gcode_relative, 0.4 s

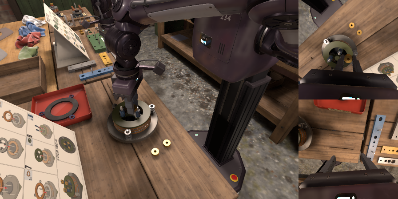R 408 -308 172, 0 1 -100, 18 -98 -1, 80. L 459 36 154, 0 1 -100, 67 74 0, 24. Base. Camera 574 424 537, -30 -68 -66, -90 44 -5

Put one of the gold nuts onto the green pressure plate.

T1 G91 G1 X0.0 Y-0.2 Z0.0
T2 G91 G1 X-20.5 Y-69.1 Z-2.3 A-0.1 B-0.1 C15.0 S0.1
